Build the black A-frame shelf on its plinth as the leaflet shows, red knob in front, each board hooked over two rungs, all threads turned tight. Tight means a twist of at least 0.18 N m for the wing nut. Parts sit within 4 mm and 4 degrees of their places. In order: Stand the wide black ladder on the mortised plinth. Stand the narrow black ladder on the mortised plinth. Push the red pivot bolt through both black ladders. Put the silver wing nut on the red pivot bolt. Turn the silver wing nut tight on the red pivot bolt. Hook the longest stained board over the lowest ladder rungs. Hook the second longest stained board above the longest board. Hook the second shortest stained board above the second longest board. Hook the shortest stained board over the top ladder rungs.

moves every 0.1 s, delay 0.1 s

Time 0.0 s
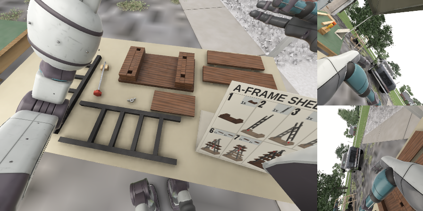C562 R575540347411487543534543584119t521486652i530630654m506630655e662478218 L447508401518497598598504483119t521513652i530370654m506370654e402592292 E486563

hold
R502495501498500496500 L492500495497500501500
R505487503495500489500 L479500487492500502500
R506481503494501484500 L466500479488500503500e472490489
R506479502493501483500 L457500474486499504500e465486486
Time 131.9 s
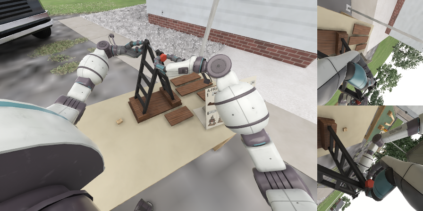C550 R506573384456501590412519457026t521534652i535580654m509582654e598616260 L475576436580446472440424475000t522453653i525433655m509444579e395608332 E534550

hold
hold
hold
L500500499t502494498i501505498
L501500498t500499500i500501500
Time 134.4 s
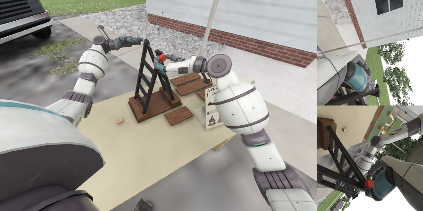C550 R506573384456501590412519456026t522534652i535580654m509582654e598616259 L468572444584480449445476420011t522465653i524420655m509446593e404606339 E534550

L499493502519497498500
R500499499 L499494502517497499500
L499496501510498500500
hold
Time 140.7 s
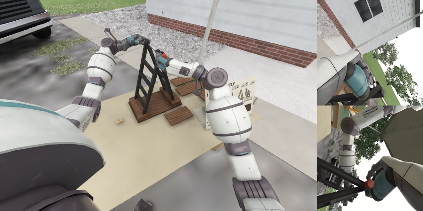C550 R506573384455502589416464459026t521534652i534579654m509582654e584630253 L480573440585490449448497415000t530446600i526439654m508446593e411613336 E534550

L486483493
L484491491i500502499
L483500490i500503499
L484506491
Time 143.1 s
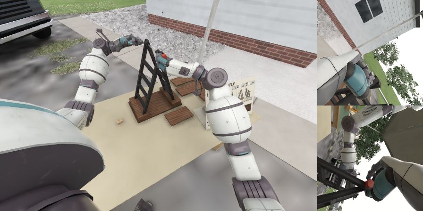C550 R506573384455502589416464459026t521533652i534579654m509582654e584630254 L471575435586491449449497414000t530446600i526441653m508446593e405615331 E534550

L507511502
hold
Li500499500
hold
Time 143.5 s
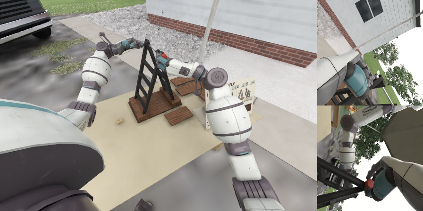C550 R506573384455502589416464459026t522533652i534579654m509582654e584630253 L473578436585490449448496414000t530446600i526442653m508446593e406616331 E534550

L502500500
L508503503i499498500
L515505506
L519501507
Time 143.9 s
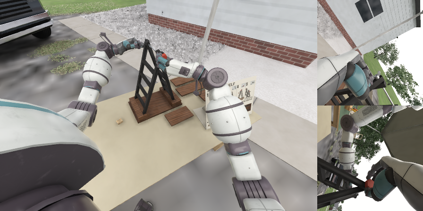C550 R506573384455502590416464459027t522533652i534579654m509581654e584630254 L476579437585490449448497415000t530447600i526443653m508446593e408616333 E534550

L518495507
L513486506i499497501
L508481503i499496501
L501478499
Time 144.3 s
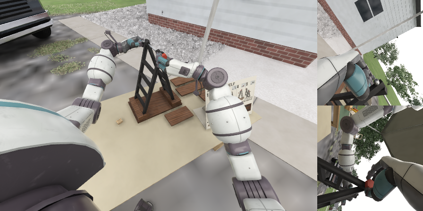C550 R506573384455502589416464459026t522533652i534579654m509582654e584630253 L481575440585490449448496415000t530446600i526441654m508446593e411614336 E534550

L494480495
R500500499 L487485492i499498501
L483491490
L481500490i500501500
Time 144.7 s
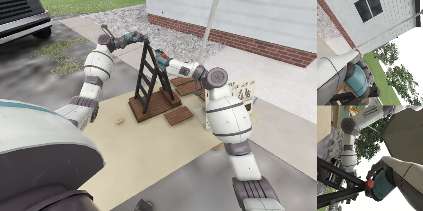C550 R506573384455502589416464459026t521533652i534579654m509582654e583630254 L477569437586491449449496414000t530445600i525436655m508446593e407613335 E534550

L482507491i500501500
L487514493i500503499e490505491
L493519495i500505499
L500522500i501510497
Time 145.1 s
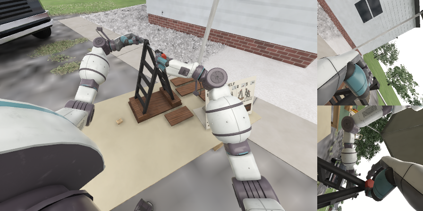C550 R506573383455502589416464458026t522534652i535580655m509582654e583630254 L472573434586491449449497414000t530445600i524430656m508446593e404615331 E534550

L506522503i502513496
Rt501515496 L512520505i502514496
L516513507
Rt500515496 L518499509
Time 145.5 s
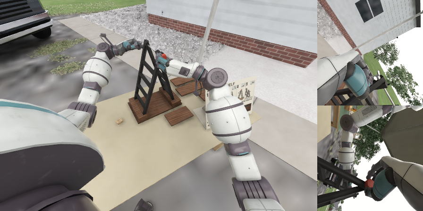C550 R506573384455502589416464459026t524534652i535580654m509581654e584630253 L476580436585490449448497414000t530446600i526442653m508446593e408616332 E534550

Rt498515496m500493498 L518492508i500499500
Rt496516496 L513485505
Rt495516495 L507481503
L500480499i500499500
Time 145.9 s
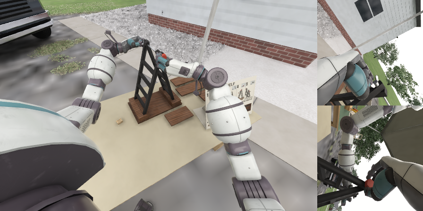C550 R506573384455502589416464459026t523534652i535580654m509582654e583630254 L482574439585490449448496415000t530446600i526441653m508446593e411614336 E534550

L494481496
L487485492
L483490490i500499500
L484497490
